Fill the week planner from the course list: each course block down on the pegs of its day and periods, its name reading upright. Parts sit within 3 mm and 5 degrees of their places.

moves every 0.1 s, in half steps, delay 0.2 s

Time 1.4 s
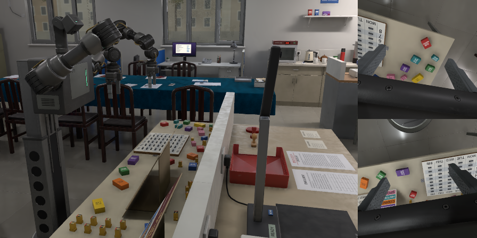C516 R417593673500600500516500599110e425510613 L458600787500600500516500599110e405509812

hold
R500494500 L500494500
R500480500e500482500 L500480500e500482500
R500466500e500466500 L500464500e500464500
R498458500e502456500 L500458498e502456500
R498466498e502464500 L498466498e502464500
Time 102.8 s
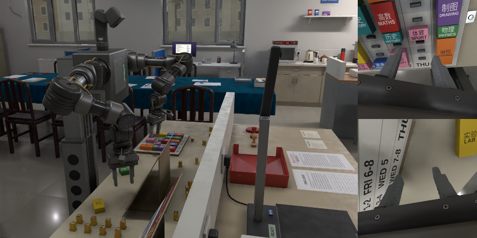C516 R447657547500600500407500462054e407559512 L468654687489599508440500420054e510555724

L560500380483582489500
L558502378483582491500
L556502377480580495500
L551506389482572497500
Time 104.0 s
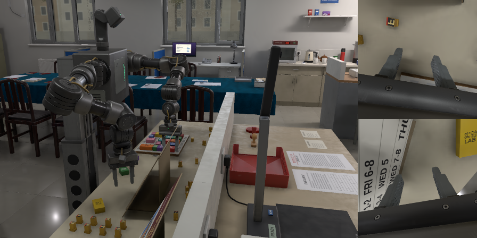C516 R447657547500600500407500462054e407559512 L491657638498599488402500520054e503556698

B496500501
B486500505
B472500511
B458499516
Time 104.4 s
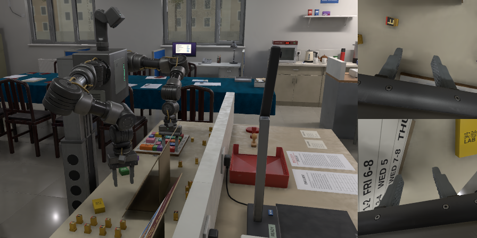C516 R446657547499600500408500462054e406559512 L490657638498599488402500520054e503556698

B447499520
B441499522
R498498502 L498498502 B439499523
B441499523
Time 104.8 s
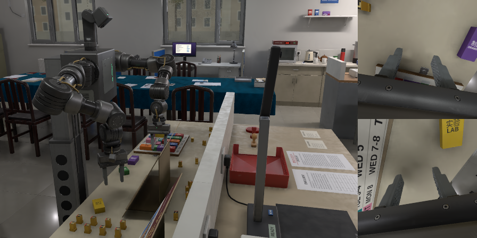C516 R433657551500600500410500457054e397559513 L473657644499599488401500515054e485556704

R504502500 B447499521
B458499516
R502500500 B471500511
B485500504
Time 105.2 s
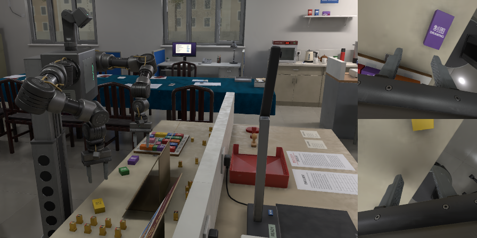C516 R417657555500600500412500452054e383559515 L451656651500599488400501508054e459556711

B496500493
B501500476
R502502498 L502502498 B501500459
B500500453
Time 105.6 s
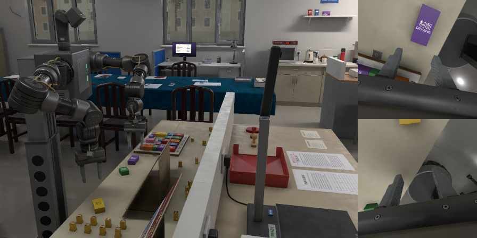C516 R412657555500600500412500452054e377559515 L445657651500599487400501508054e450556712

R492500497 B500500460
B500500477
hold
R508498507
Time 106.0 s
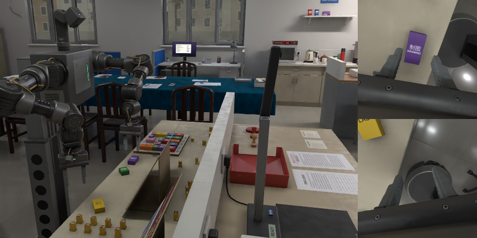C516 R396657547500600500407500463054e358559513 L441656638498599488402501520054e454556699

L504500504
hold
hold
hold
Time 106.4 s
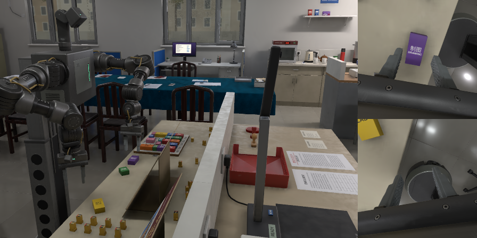C516 R397657548500600500407500463054e356559512 L442657638498599488402500521054e455556698

hold
hold
hold
hold
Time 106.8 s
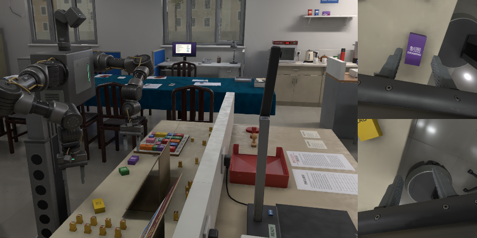C516 R397657548500600500407500463054e356559512 L442657638498599488402500521054e455556698

L502508502
L506516502
L506528504500498500500e501534508
L504534502e501548510
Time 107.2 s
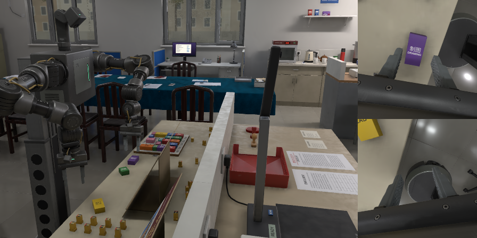C516 R397657548500600500407500463054e357559512 L442658638498599488402501521054e455556698

L500540502
L500540500
L500536500
L500532500e496532504
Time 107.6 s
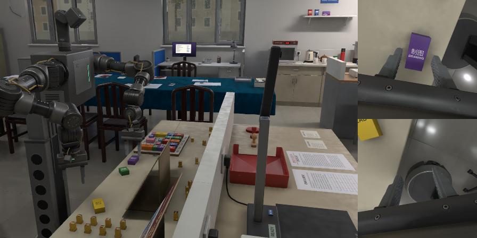C516 R397657548500600500407500463054e356559512 L443664639498599488402500520054e455564699

L500522500e496534504
L500516502e497528508
L500510502e498520502
L500506500500500500474e500508504
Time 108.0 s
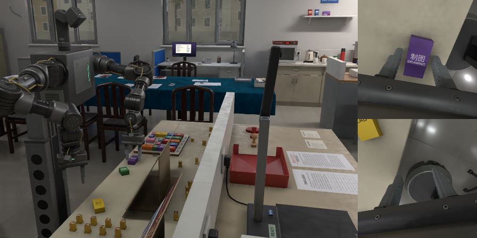C516 R397657548500600500407500463054e357559512 L443670639498599488402500520054e454570699

hold
hold
hold
hold
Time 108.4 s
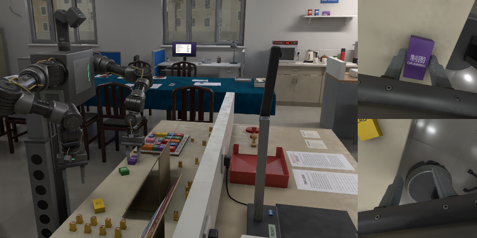C516 R397657548500600500407500463054e357559512 L443671639498599488402500520038e454572700

hold
L500498500
R504500498 L500488500
R508500495 L500474500
R515502491 L500454502
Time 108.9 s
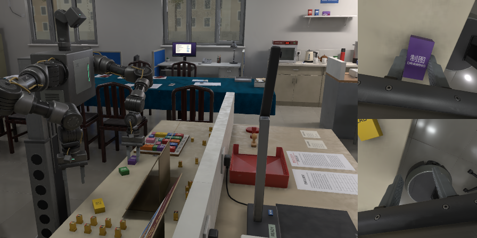C516 R397657548500600500407500463054e357559512 L443671639498599488402500520037e454572700

R521502487 L502440506500498500500
R527504484 L510440527500484500500
R531504480 L520452555500468500500
R538504476 L532468588500450502500
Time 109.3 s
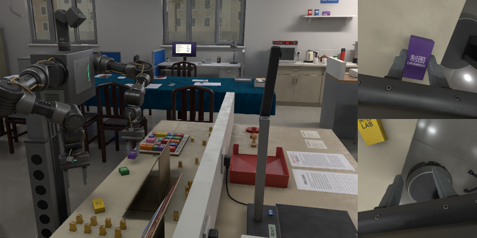C516 R400657546500600500407500463054e358559512 L443662639498599488402501519037e455567701

R544504475 L541482609500438502500
R548504471 L544492621500432500500
R548504467 L546498625500430500500
R548504467 L546500623500428500500
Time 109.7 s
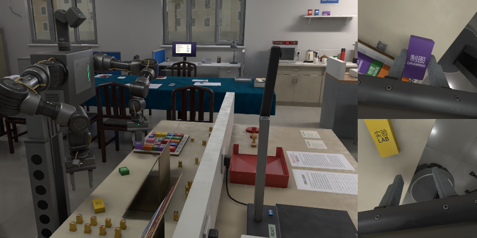C516 R408658541500600500407500463054e362559513 L450656657502599487401500484037e460563717

R544506469 L546500621500428500500e501494610
R540504471500498500500 L546500623500428500500
R536504474 L546500625500430500500
R532502478 L544504625500430502500
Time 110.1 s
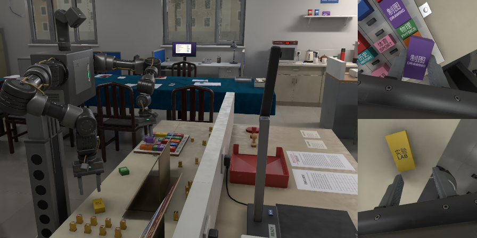C516 R417659534499600501407500463054e368559513 L459656681508599490421500439037e463563740

R527502482 L542506619500432500500
R521502483 L537510605500440500500
R517502487 L530514588502450500500
R513502491 L522516562502464500500
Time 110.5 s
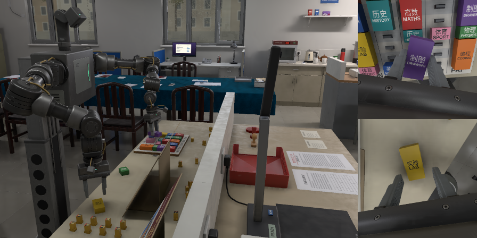C516 R423660530499600501407500462054e373560514 L468656704511599494457499410037e459563762

R508500495 L513516539500478500500
R504500496 L507510518500490500500
hold
hold
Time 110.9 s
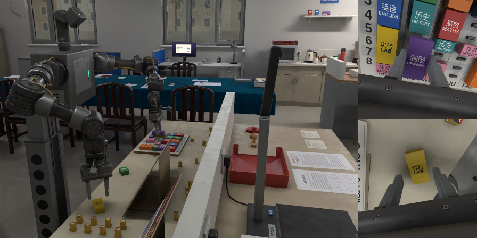C516 R425660528499600501407500462054e375560514 L472660716512599497478500402037e456565772

hold
hold
R496510502 L502504500
R494520504 L502512500
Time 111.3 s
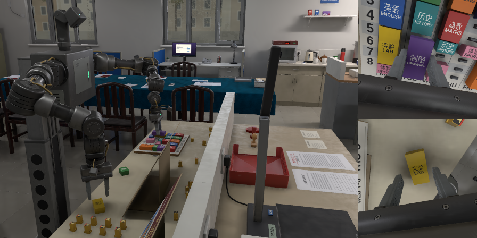C516 R425660528500600501407500462054e375560514 L472660716512599497479500402037e456565772

R494532504 L502520500
R498536502 L500526500
R500536500 L500526500
R500532500 L498522502
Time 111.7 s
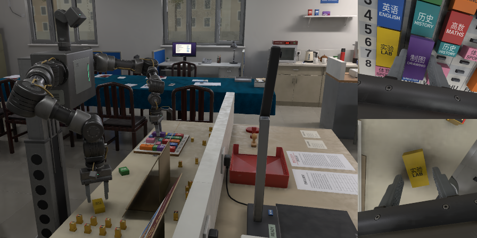C516 R424665529499600500407500462054e375561515 L473662716512599497479500402037e456566772

R500524500 L500516500
R498516502 L500514500
R500508500e504494500 L500512500
R500504500500500500474 L500508500500500500510e502498496
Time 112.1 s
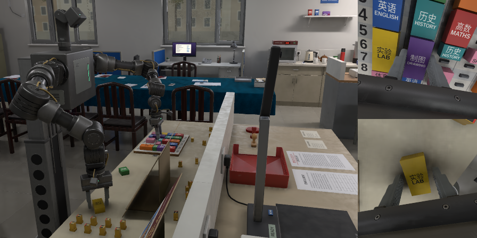C516 R424670529499600501407500462054e378564515 L473667716512599497479500402037e455569771

L500502500500500500509
hold
L500502500
R500498500 L500500500
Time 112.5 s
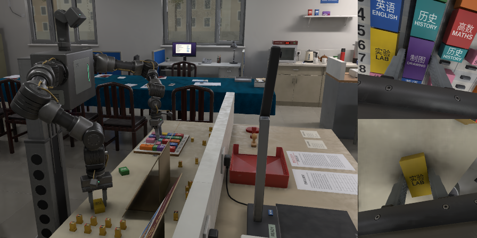C516 R424671529499600501407500462037e379563516 L473668716512599497479500402046e455570771

R500488500 L500490500
R500476500 L500480500
R500454500 L500464500
R500440506 L498452502
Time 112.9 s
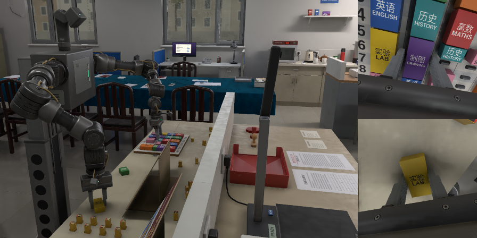C516 R424670529500600501407500462037e379563515 L473667716512599497479500402046e455569771

R506444530500496500500 L493450508
R512458561500490500500 L487460515500500502540
R520472597500482500500 L480470525500500502540
R528478624500478500500 L476476530500500502540
